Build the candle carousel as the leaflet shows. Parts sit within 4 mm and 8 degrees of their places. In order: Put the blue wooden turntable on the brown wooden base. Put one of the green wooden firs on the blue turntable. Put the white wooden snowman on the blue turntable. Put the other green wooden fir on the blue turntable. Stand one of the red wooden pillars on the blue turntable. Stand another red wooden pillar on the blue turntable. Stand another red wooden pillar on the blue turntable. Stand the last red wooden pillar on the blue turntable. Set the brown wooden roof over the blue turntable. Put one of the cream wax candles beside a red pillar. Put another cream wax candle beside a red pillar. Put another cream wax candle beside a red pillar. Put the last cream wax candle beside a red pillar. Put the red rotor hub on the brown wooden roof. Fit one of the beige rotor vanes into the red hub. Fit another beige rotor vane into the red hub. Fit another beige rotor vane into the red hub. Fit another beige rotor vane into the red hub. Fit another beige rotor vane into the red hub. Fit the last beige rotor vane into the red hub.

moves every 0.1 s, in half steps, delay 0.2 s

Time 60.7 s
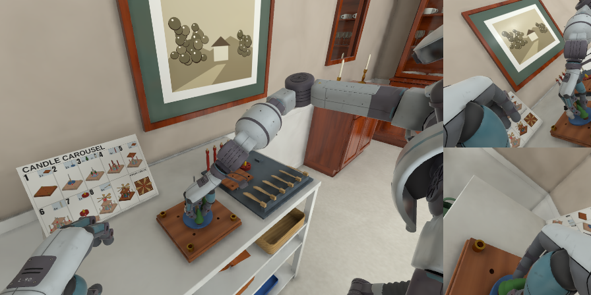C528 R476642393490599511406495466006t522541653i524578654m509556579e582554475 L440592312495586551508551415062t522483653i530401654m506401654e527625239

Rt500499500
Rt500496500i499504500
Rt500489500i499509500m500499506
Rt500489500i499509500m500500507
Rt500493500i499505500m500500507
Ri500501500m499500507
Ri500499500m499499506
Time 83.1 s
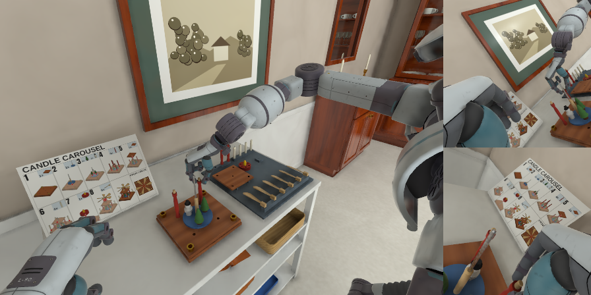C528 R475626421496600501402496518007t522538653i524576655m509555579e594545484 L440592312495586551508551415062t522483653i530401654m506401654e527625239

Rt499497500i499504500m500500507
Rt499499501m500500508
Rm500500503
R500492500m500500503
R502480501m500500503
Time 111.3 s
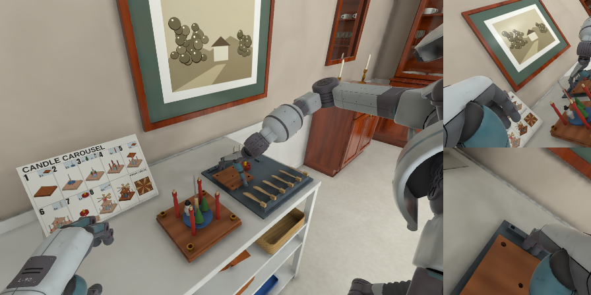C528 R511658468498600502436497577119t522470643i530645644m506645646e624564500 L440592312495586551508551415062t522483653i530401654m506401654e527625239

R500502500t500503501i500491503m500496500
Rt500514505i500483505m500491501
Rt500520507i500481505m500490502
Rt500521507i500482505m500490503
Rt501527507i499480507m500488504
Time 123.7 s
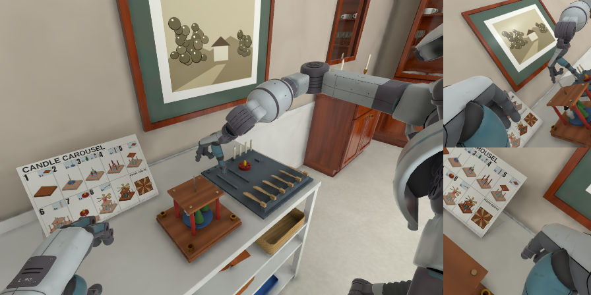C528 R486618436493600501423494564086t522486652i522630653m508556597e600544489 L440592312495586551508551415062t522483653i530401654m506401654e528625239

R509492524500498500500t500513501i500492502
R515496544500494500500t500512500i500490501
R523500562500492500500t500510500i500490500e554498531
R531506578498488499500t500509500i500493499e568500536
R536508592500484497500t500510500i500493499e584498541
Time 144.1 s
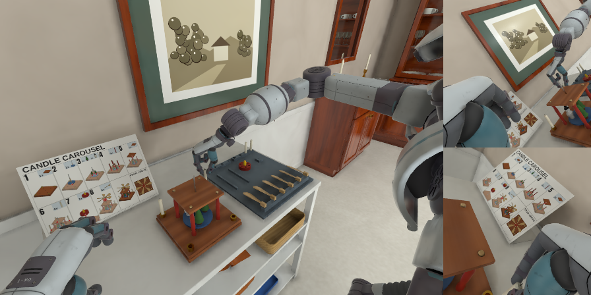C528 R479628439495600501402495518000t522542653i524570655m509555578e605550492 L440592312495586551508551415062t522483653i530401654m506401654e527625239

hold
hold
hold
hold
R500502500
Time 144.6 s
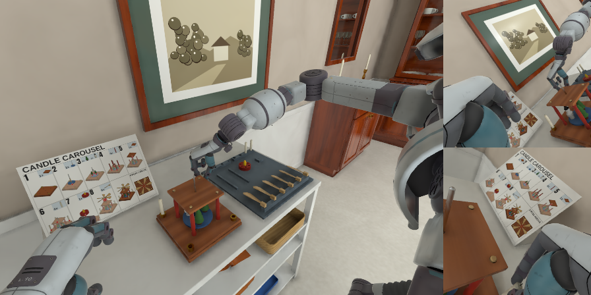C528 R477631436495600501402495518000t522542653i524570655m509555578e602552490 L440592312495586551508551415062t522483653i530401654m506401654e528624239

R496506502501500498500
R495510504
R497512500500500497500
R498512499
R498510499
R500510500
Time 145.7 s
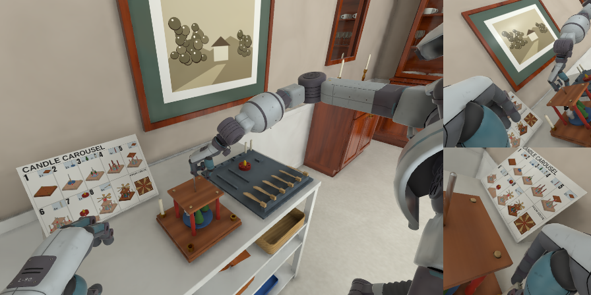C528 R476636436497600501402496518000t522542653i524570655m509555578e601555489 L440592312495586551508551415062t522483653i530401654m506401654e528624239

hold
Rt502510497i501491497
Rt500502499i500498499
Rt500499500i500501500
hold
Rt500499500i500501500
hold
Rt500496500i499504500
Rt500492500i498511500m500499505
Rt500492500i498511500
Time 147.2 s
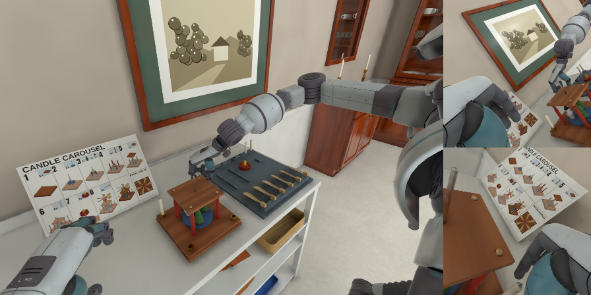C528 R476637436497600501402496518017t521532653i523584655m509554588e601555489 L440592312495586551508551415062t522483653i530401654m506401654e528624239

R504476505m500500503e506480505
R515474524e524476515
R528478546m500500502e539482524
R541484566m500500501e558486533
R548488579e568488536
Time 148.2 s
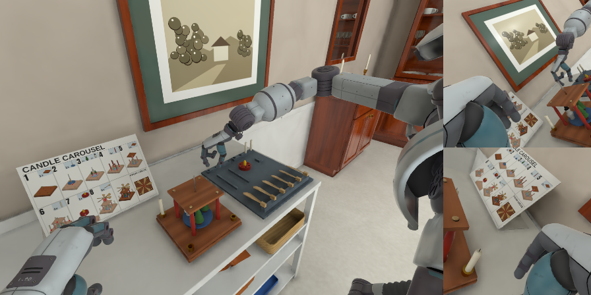C528 R490629458496600501402496518016t521533654i523584655m509554593e621549499 L440592312495586551508551415062t522483653i530401654m506401654e527625239

R554496591e577494520
R556498589e572496517
R556498589e574498515
R556496589e573496512
R556498589500502500500e566496509
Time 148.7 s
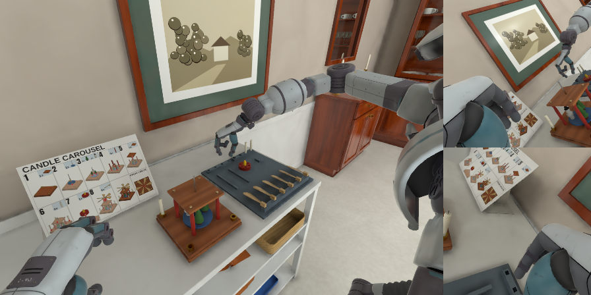C528 R505629481496600501402496518016t521533654i523584655m509554593e641548505 L440592312495586551508551415062t522483653i530401654m506401654e528625239

R553492590e565494506
R556496589e559500504
R556498589e558502503
R556500589e556506502
R552500587e547506500
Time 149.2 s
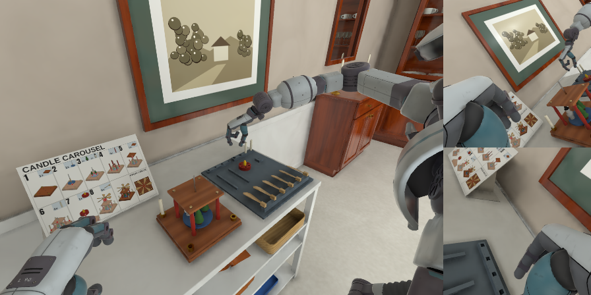C528 R519627505496600501402496518016t521533654i523584655m509554593e659547507 L440592312495586551508551415062t522483653i530401654m506401654e528625239

R547502580e540508500
R540506567e533510500
R530512550e523512500
R517510530e511504498
R509518514500500500500
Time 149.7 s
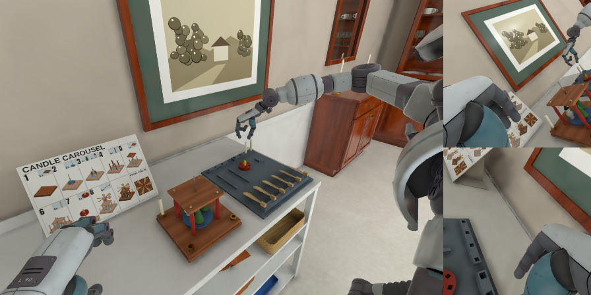C528 R533629526496600501402496518016t521533654i523584655m509554593e670550508 L441592312495586551508551415062t522483653i530401654m506401654e527625239

hold
hold
hold
hold
R500512500
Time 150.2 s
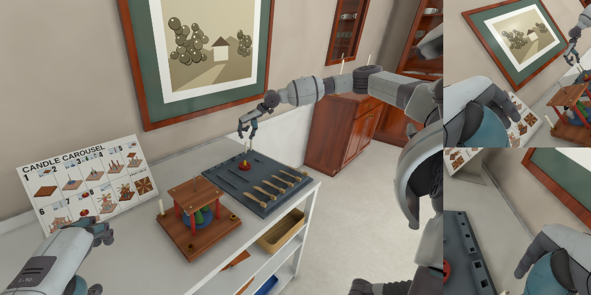C528 R535631531496600501402496518016t521533654i523584655m509554593e672551507 L440592312495586551508551415062t522483653i530401654m506401654e528624240

R500524500
R498538499
R498544499
R500540500
R502530501e494506501
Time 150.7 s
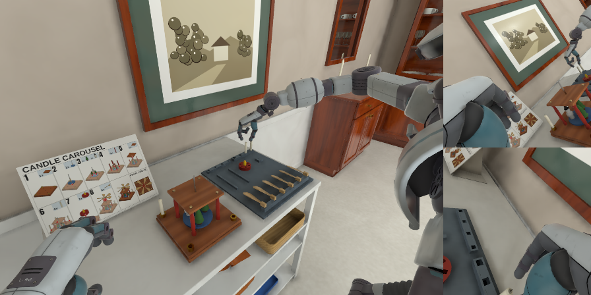C528 R535635530496600501402496518016t521533654i523584655m509554593e671553507 L440592312495586551508551415062t522483653i530401654m506401654e528624240

R500514500
R500504500
hold
Rt500503500i500498500
Rt500506500i500495500
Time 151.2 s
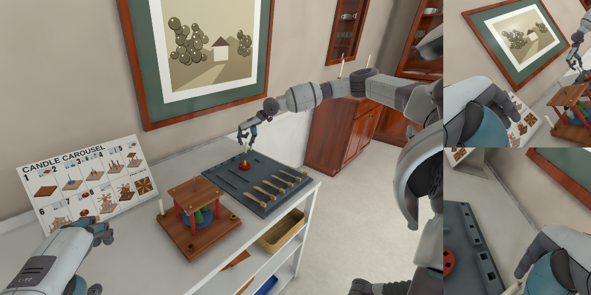C528 R535642530496600501402496518016t521533654i523584655m509554593e670555508 L440592312495586551508551415062t522483653i530401654m506401654e528625239

Rt500506500
Rt500506500i501495500
Rt500505500i501495500
Rt500505500i501495500
Rt500505500i500495500
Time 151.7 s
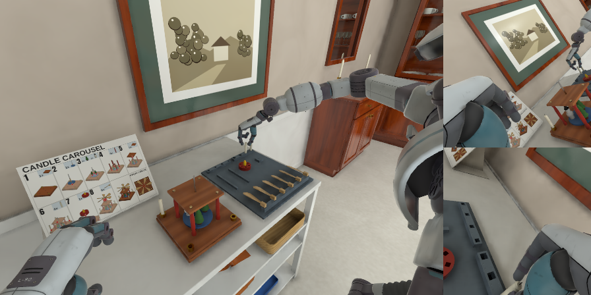C528 R535642530496600501402496518006t521540654i523578655m509554593e670555508 L440592312495586551508551415062t522483653i530401654m506401654e528625239

Rt500504500i500495500
Rt500503499i500498499
Rt501508497i501493497m500500498
Rt501514495i502488495m500499496
Rt501515495i502486495
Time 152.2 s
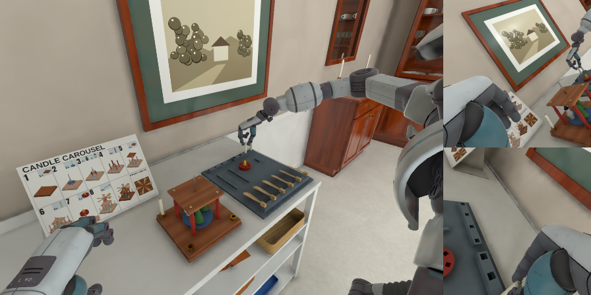C528 R535642530496600501402496518001t521543654i524574655m509554593e670555508 L440592312495586551508551415062t522483653i530401654m506401654e528625239

Rm500500496
Ri502486496m500500496
Rt502514496m500500496
Rm500500496
hold
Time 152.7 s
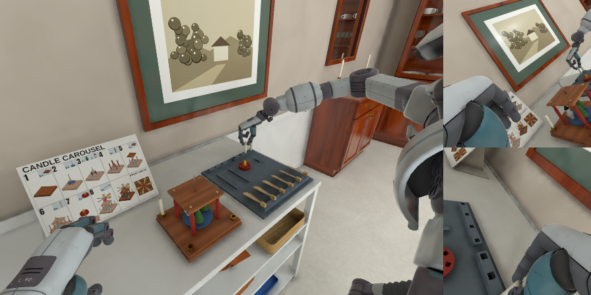C528 R535642530496600501402496518000t521545653i524573654m509554587e670555508 L440592312495586551508551415062t522483653i530401654m506401654e528625239

R500498500m500500496
R500486500
R500474497t503514495m500500497
R495462484500498500500m500501497
R486456465500496500500
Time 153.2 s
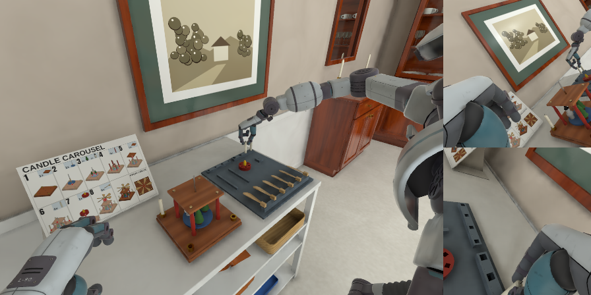C528 R535640530496600501402496518000t521545653i524573655m509554581e670554508 L440592312495586551508551415062t522483653i530401654m506401654e528625239

R474454441500494500500e490474500
R467458420500492500500
R464462408500490500500
R463464402498490499500e470482500
R462464401498488499500e463480500
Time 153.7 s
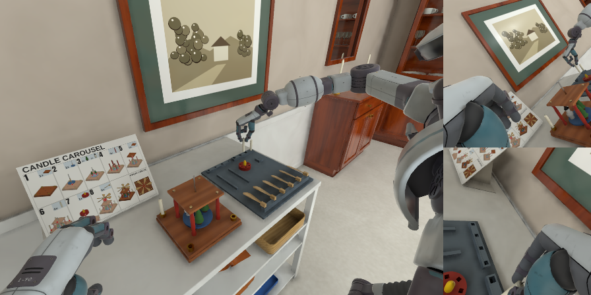C528 R529629517495600501401495513000t521545653i524573655m509555579e669550508 L440592312495586551508551415062t522483653i530401654m506401654e528625239

R460464403500486500500e461476498
R462468401500486500500
R460464403500486500500
R463468402498486499500e451486496
R462466404498484499500e448478493
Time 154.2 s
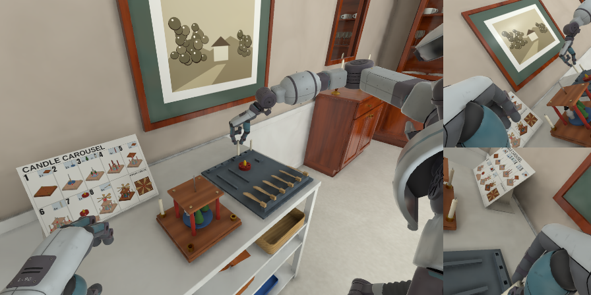C528 R519620491496600501400496502000t521545653i524573655m509555579e660544507 L440592312495586551508551414062t522483653i530401654m506401654e527625239

R463466402500484500500e444476491
R460464403500484500500e443478490
R462468401498484499500e441482488
R462466401497484500500e436484485
R460464403499484502500e438482483
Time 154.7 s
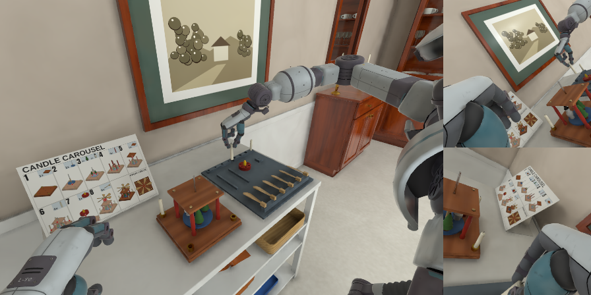C528 R509611465497600500401497488000t521545653i524573655m509555579e646539505 L440592312495586551508551414062t522483653i530401654m506401654e527625239

R462468404500484500500e433482480
R463466402500482500500e432480477
R462466401500482500500e432480474
R460466403499484502500e430480470
R462466404499484502500e430482467
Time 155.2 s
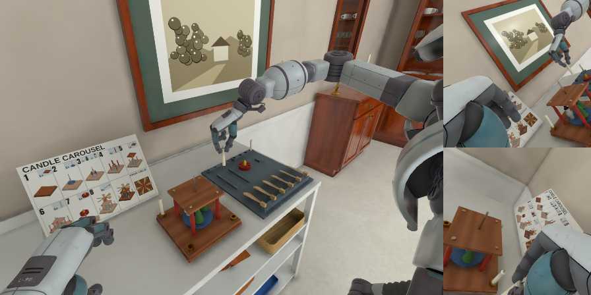C528 R499602439496600500404497473000t521545653i524573655m509555579e628534501 L440592312495586551508551414062t522483653i530401654m506401654e527625239

R463466402500484500500e431484466
R462464401500484500500e430486463
R462466401499484502500e428482459
R463468402497484500500e431482456
R462468404500484500500
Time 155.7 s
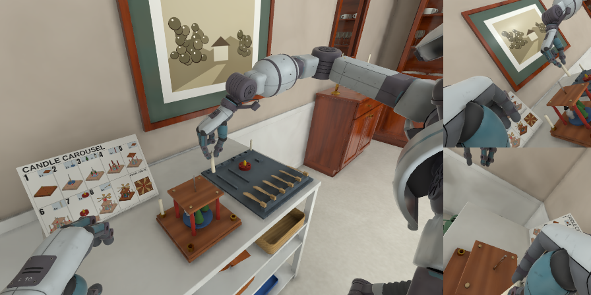C528 R489593414497600499409496459000t521545653i524573655m509555579e609529492 L440592312495586551508551414062t522483653i530401654m506401654e527625239

R460466403500486500500
R462474401500486500500e429494444
R460484400499486502500e430496443
R462506401499486502500e431504438
R464532408499488502500
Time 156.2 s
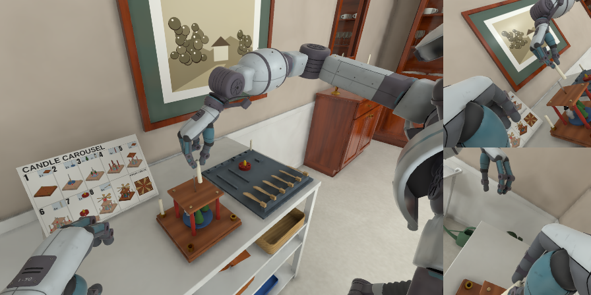C528 R479585388497600499415497447000t521545653i524573655m509555579e591526478 L440592312495586551508551414062t522483653i530401654m506401654e527625239

R471562426499490502500
R480586447499490502500e458552469
R487602470499490502500e472554481
R494606485499492502500
R498608496
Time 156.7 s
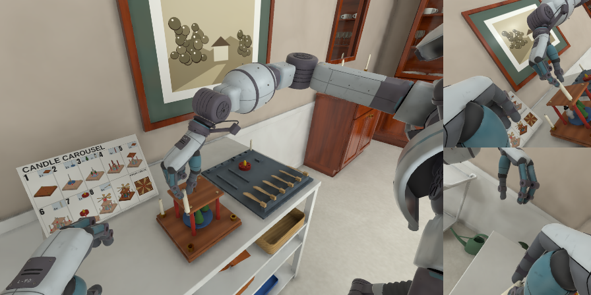C528 R471599368497600498421497438000t521545653i524573655m509555579e575533465 L440592312495586551508551414062t522483653i530401654m506401654e528625239

R501602498500498500500e493558500
R502588501e494544498
R500572500e495534496
R500552500
R502534501
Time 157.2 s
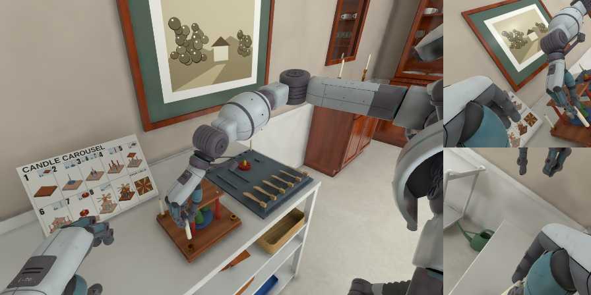C528 R470625367498600498423497436000t521545653i524573655m509555579e571548463 L440592312495586551508551414062t522483653i530401654m506401654e527625239

R502520501
R500506500t504513496m500501500
hold
hold
R502500501499500504500
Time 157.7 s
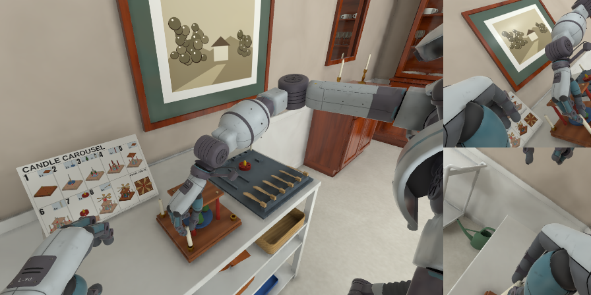C528 R470632367497600498423497436000t522545653i524573655m509555579e571552463 L440592312495586551508551415062t522483653i530401654m506401654e527625239

R504502501500500510500
R507504500500500510500
R506504499
R503506500499500502500
R500508500
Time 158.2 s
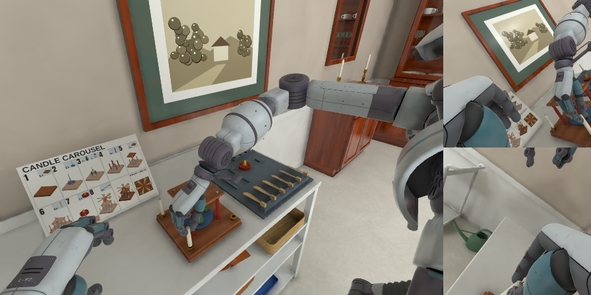C528 R471632367492600498424492436000t522545653i524573655m509556579e572552464 L440592312495586551508551415062t522483653i530401654m506401654e527625239

R498510499
R500510500
R500512500
R500510500e496500495
R500510500
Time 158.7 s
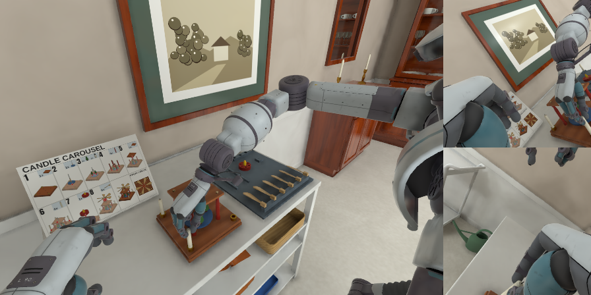C528 R471634367492600497424492436000t522545653i524573655m509556579e572554465 L440592312495586551508551415062t522483653i530401654m506401654e527625239

R500508500
R501510498
R500504500
hold
Rt501513496i502486495
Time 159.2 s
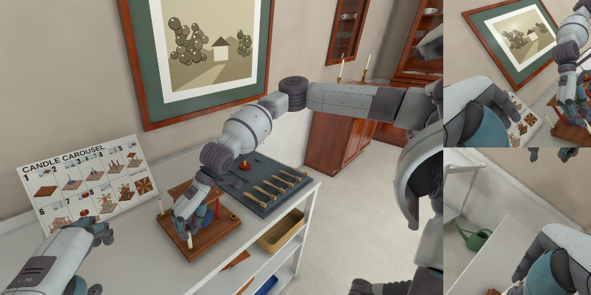C528 R471637367491600497424492436000t522545653i524573655m509556579e572555464 L440592312495586551508551415062t522483653i530401654m506401654e528625239

hold
Rt501507498i501493498
Rt501500500i500501500
hold
Rt501499500i500501500
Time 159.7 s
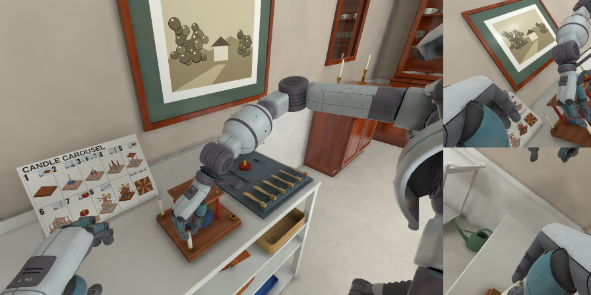C528 R471637367491600497424492436000t522545653i524573655m509556579e572555464 L440592312495586551508551415062t522483653i530401654m506401654e528625239

hold
Rt500498500i500501500
Rt500494500i499505500m500500501
Rt500489500i499510500m500501504
Rt500491500i499508500m500499508
Ri499504500m500499505
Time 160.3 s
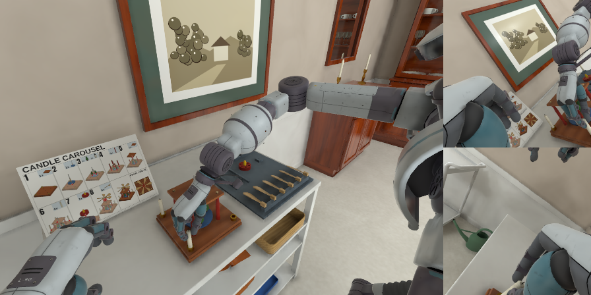C528 R471637367492600497424492436004t522541653i524576655m509556579e572555464 L440592312495586551508551415062t522483653i530401654m506401654e528625239

Rm500499508
Rm500499506
R500492500t499500500m500500506
R500480500
R500462500
